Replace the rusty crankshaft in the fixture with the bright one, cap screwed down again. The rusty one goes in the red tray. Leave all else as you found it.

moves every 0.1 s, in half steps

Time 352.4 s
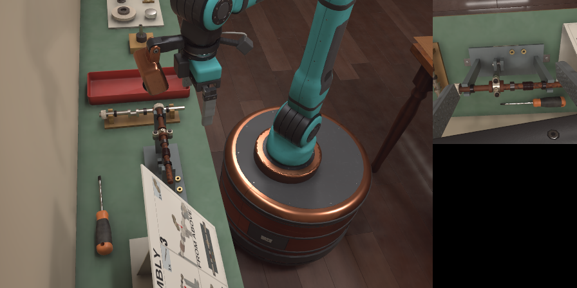C549 R501649404500600500537500407110

R502498502500500500460
R496502496500506500460
R487506489498518498460
R471516473498534496477
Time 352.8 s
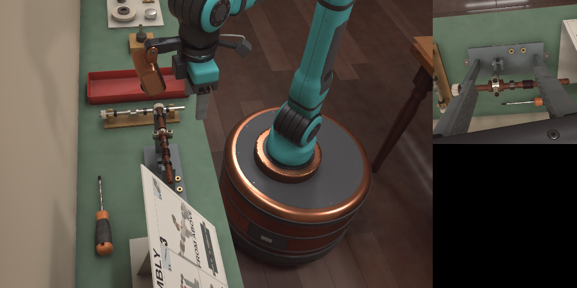C549 R500650402500600500531500405060

R456526460496550494500
R445534447498562494500
R437538439496572494500
R435538437496576492500
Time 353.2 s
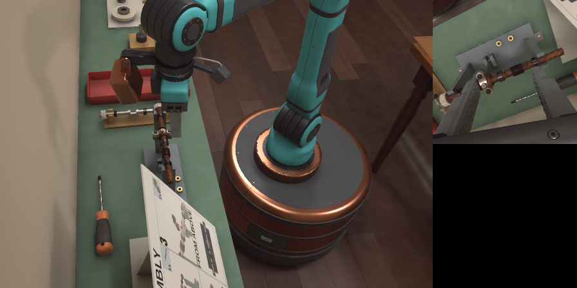C549 R492655394503600498501498400060

R433540437496578492500
R433540437496576492500
R433542435496576494500
R433540435496576494500
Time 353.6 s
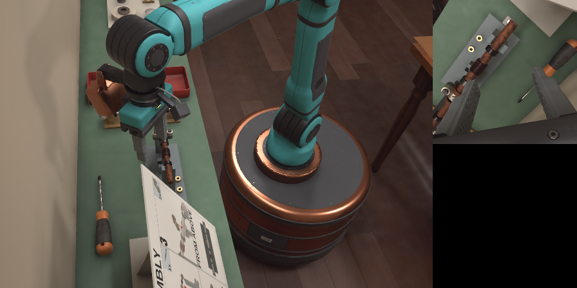C549 R479663382506600493451496413060

R431540435496578494500
R431540435494578492500
R431540435494578492500
R431548435494576492500
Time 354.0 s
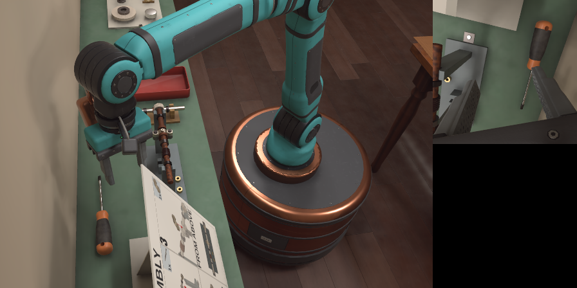C549 R467670370506599487417497444060

R433558435494576492500
R441578445492564492500
R458596460488548493500
R477594477488528495500
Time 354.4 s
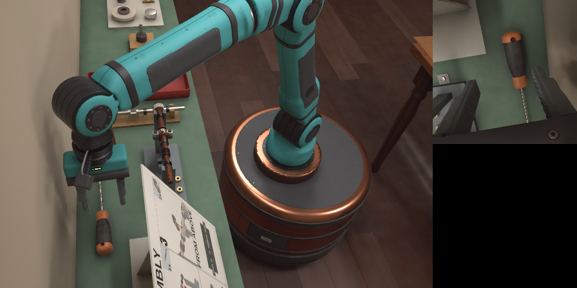C549 R458682361505598482403500474060

R492576490488514499500
R498548500
R502522504496500500500
hold
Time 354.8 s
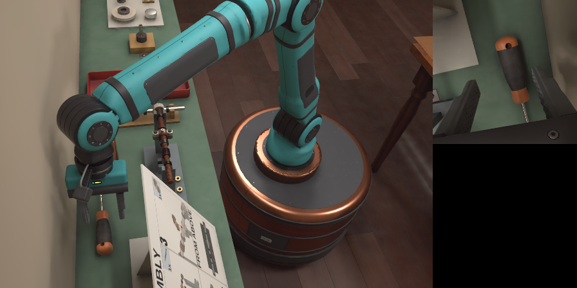C549 R457693360505597476402500480060

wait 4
R502494504
hold
hold
hold
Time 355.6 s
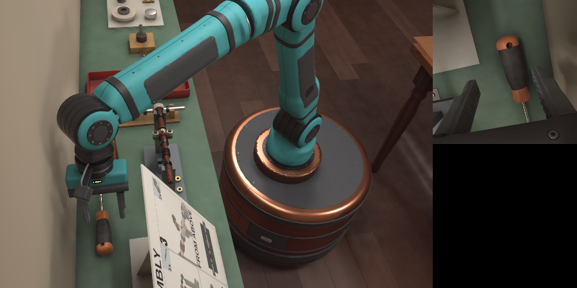C549 R457693360505597476402500480060

hold
R500512498
R502530494
R501554488
R501568484
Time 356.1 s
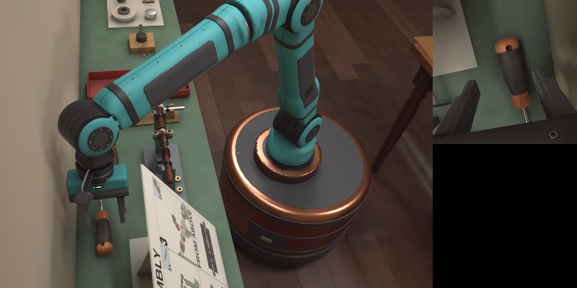C549 R457696359505597476402500480060

R501566484
R503556488
R504538492
R504528496
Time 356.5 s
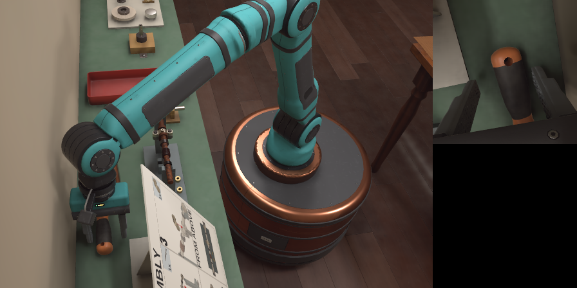C549 R457708356505597476402500480060

R502516496
R502508498
hold
R502496502500500500460
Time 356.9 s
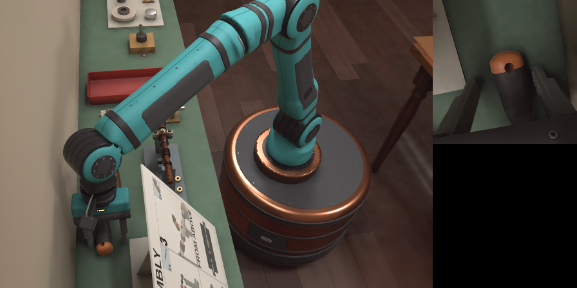C549 R458710355505597476402500480060

R502496502500500500460
R500496502500500500460
R502498504500500500465
R500496504
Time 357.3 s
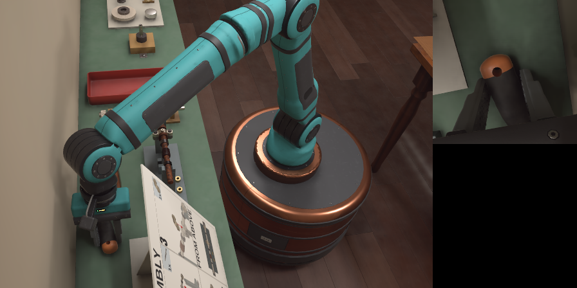C549 R458710355505597476402500480035

R502482504
R502464508
R505438514
R507414524
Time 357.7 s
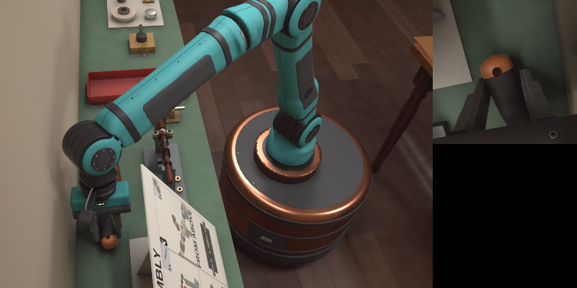C549 R458704357505597476402500480035

R508390534
R506370542
R504366544
R502370542
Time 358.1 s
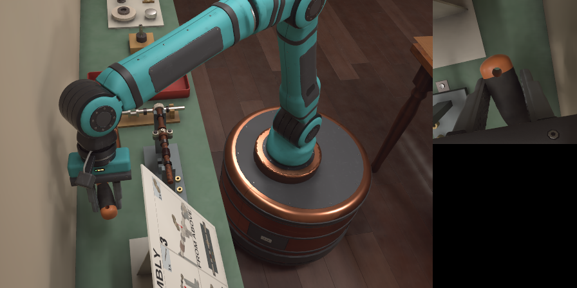C549 R459684363505597476402500480035

R502392536
R501416528
R501450518
R500474508
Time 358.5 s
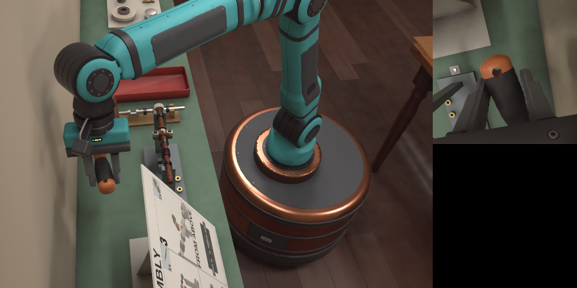C549 R459671367505597476402500480035

hold
hold
hold
R512478505500496500500
R528462509500490500500
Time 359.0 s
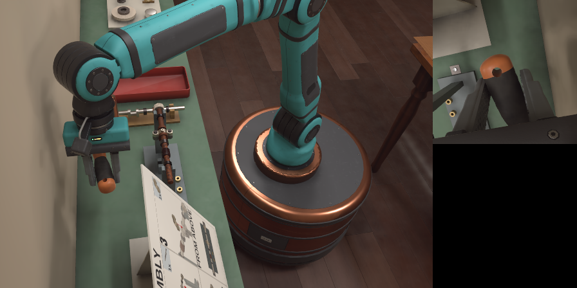C549 R459670367505597476402500480035

R569462515500476502500
R609476523500460502500
R644492527502450502500
R658494532502444502500
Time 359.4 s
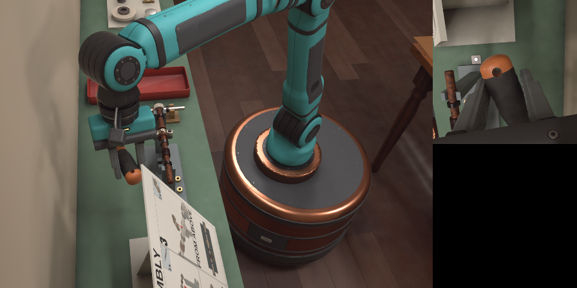C549 R474666370508597478408499461035

R662496532502442502500
R664496532502440500500
R664498532502440500500
R664498532502440500500
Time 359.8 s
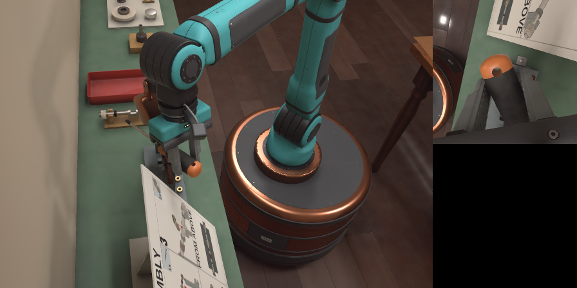C549 R498666374513597482423499436035

R664498534502440502500
R664496534502440502500
R664496534502440500500
R662496534502440500500
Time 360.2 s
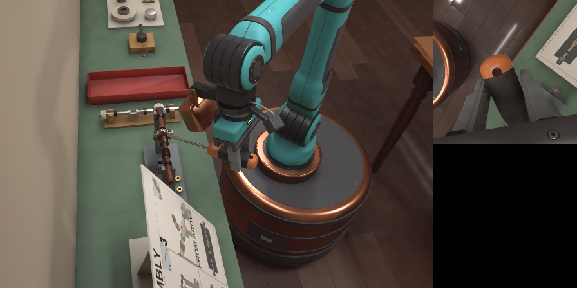C549 R529666380517598490454499411035

R660498534502440500500
R660500534502442502500
R658514532502442502500
R652536530502444502500
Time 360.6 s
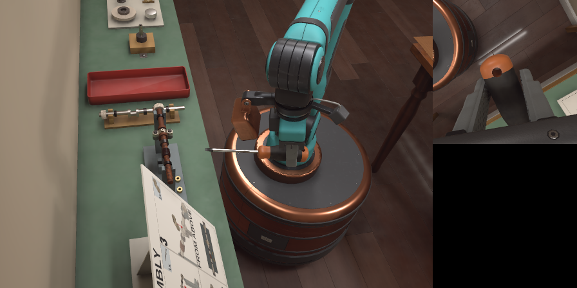C549 R556667386518598497487500401035

R627572526500450500500
R597606521500460502500
R559636513500474502500
R528652507500484504500
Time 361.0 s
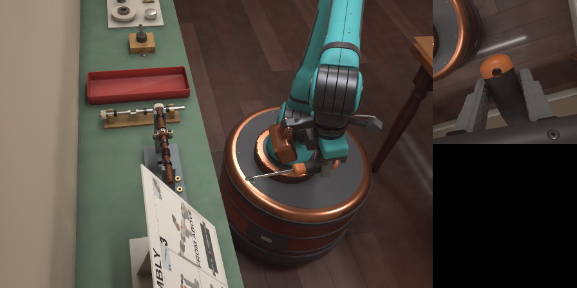C549 R575682390517598503514500401035

R510658503498492504500
R502660502498494504500
R500660502498496504500
R492654500498496504500
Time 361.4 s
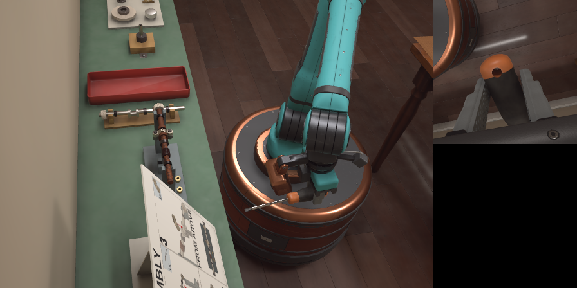C549 R576710390516599503518500402035

R460628496498496504500
R423594488
R391552481
R387516480
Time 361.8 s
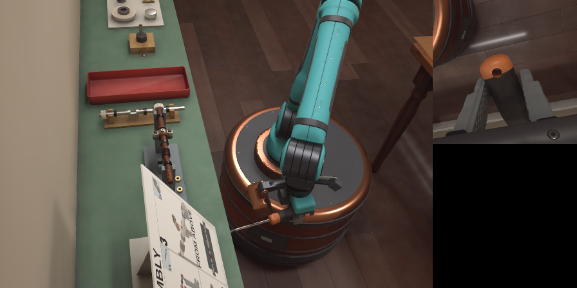C549 R566729388515599503520500402035

R421470486498500506500
R464432496498500508500
R492408500499500512500
R496398502499500512500
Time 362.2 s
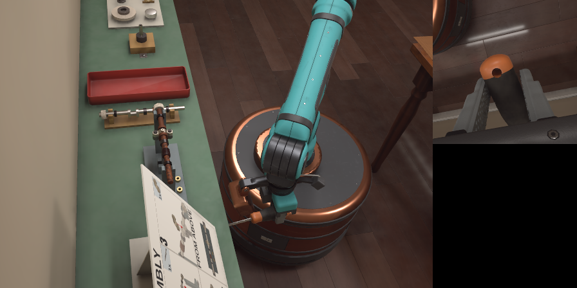C549 R556722386511599502520500402035

R484402499499500510500
R474404495499500510500
R462408494499500510500
R454414492499500510500
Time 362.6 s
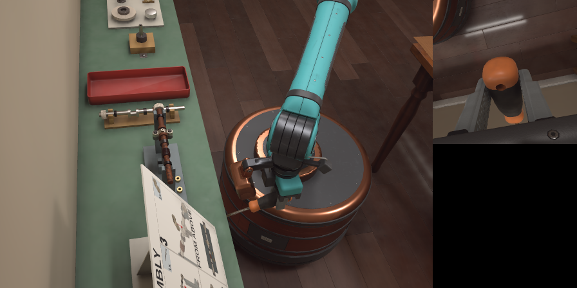C549 R552706385505600501520500402032

R443422491499500510500
R435428489496500508500
R429436488498500508500
R425446488
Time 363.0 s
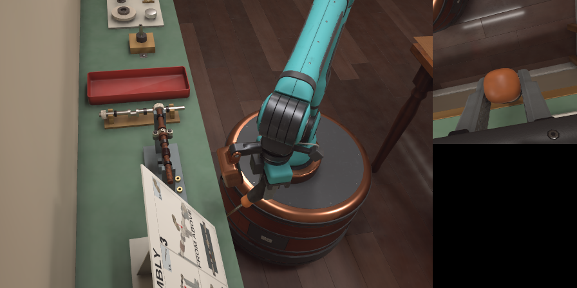C549 R543695383502600501520500402031

R425458488
R429468488
R437478491498500504500
R450486493
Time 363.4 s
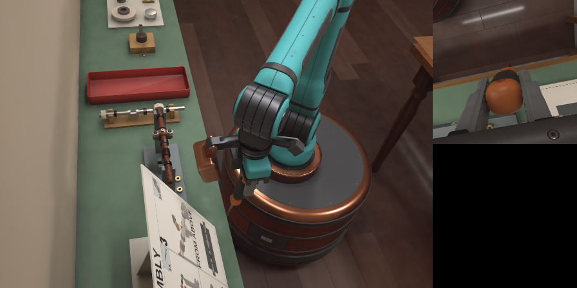C549 R530688381502600501520500402031

R462490494
R472494495
hold
hold
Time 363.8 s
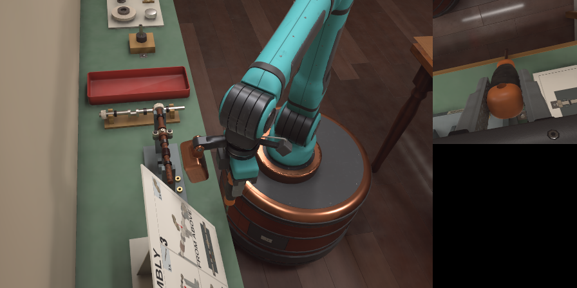C549 R524687379501600501520501402032

hold
hold
R496496500
R492496500
hold
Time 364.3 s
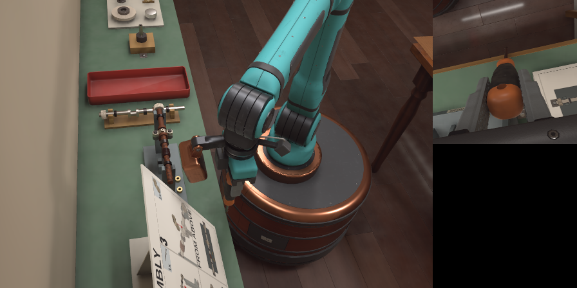C549 R524687379501600501520501402031

R498494502
R512478503
R524456507
R528420507
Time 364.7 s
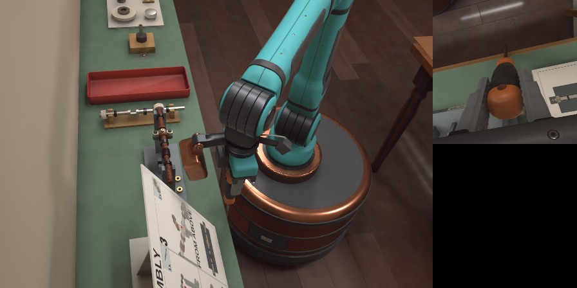C549 R525685379500600500520500402031

R520390507
R500366504
R480356503
R456356502
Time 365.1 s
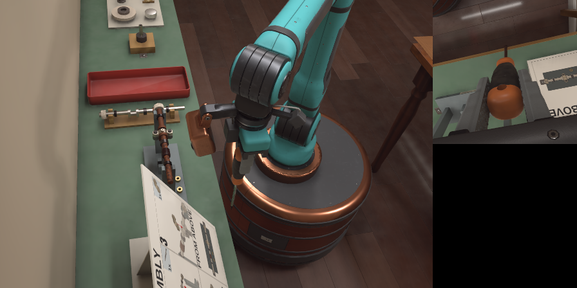C549 R526664380500600500520500402031

R436360503
R422366502
R416370502
R418380502
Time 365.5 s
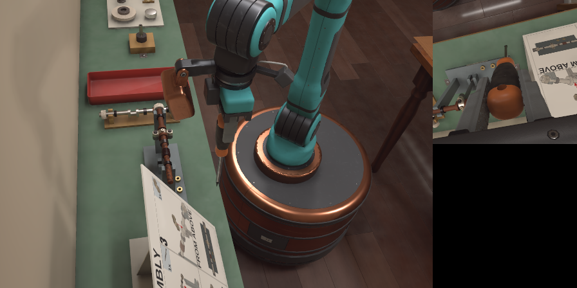C549 R516644380500600500520500402031

R426392504
R442414503
R458438504
R476466503
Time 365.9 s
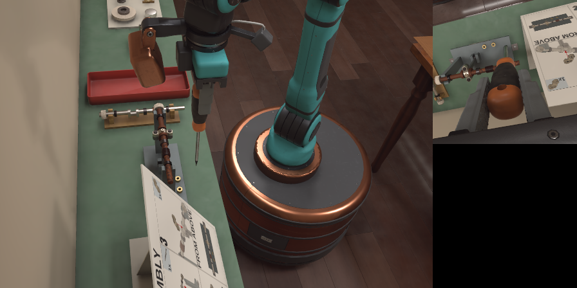C549 R503626380500600500520500402031

R490484502
hold
hold
hold
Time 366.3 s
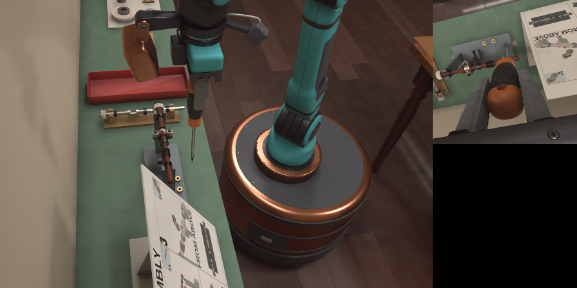C549 R502624380500600500520500402031

R489500527
R477504553
R462508586
R455510600
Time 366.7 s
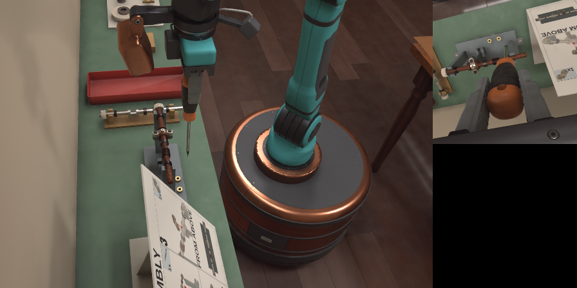C549 R498625386500600500520500402031

R453512604
R457512596
R464510580
R473508559
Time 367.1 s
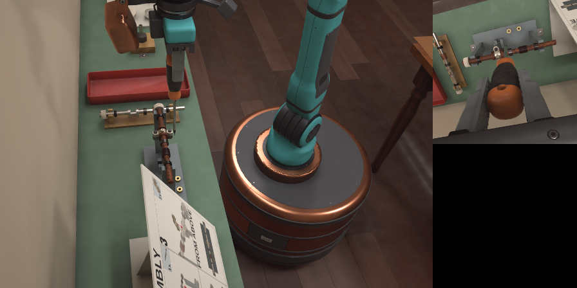C549 R491627401500600500520500402031

R486508537
R495512518
R500514506
R500512502
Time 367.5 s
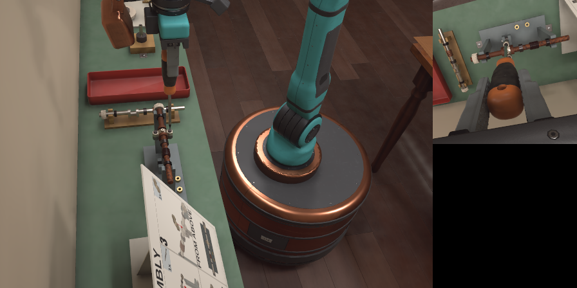C549 R488630407500600500520500402031

R500508502
R502502502
hold
hold
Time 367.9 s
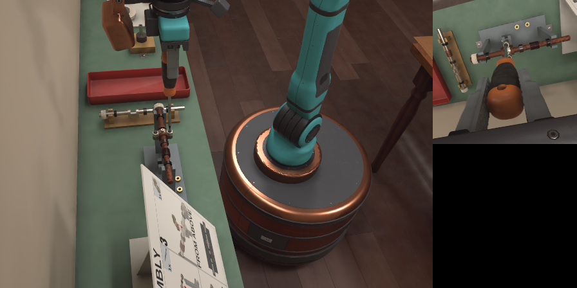C549 R488631407500600500520500402031

R500500502500454500500
R500500504500410500500
R498500504500372500500
R498500504500364500500
